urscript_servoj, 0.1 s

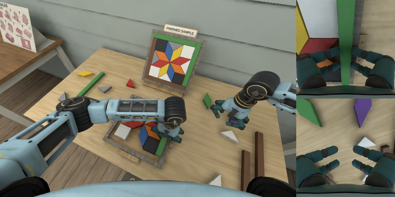R joints 63 86 -77 127 -99 81 -2, 359 -328 76, 0 0 -100, -72 -69 0, 29, tips 19 -23 109, 19 22 110, -19 22 109, -19 -22 109. L joints 58 3 -87 100 -122 96 -21, 311 -83 17, 1 0 -100, -42 -91 0, 18, tips 19 17 108, 19 -17 108, -19 -17 108, -19 17 108. Torso joints 698. Base. Head 0 55. Camera 125 -2 567, 57 0 -82, 0 -100 0
servoj([1.1073, 1.4957, -1.3382, 2.2203, -1.7351, 1.4080, -0.0337]) # right
rq_move(189) # right
set_thumb([0.019, -0.023, 0.109]) # right
set_index([0.019, 0.022, 0.110]) # right
set_middle([-0.019, 0.022, 0.109]) # right
set_ring([-0.019, -0.022, 0.109]) # right
servoj([1.0146, 0.0583, -1.5211, 1.7387, -2.1253, 1.6683, -0.3643]) # left
rq_move(213) # left
set_thumb([0.019, 0.017, 0.108]) # left
set_index([0.019, -0.017, 0.108]) # left
set_middle([-0.019, -0.017, 0.108]) # left
set_ring([-0.019, 0.017, 0.108]) # left
set_torso([0.698])
set_base([0.000, 0.000, 0.0000])
set_head([0.0002, 0.9596])

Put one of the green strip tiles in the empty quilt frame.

rq_move(190) # right
set_index([0.019, 0.022, 0.109]) # right
set_ring([-0.019, -0.021, 0.109]) # right
servoj([1.0084, 0.0661, -1.5297, 1.7362, -2.1328, 1.6561, -0.3695]) # left
rq_move(246) # left
set_thumb([0.019, 0.013, 0.106]) # left
set_index([0.019, -0.010, 0.104]) # left
set_middle([-0.019, -0.010, 0.104]) # left
set_ring([-0.019, 0.011, 0.104]) # left
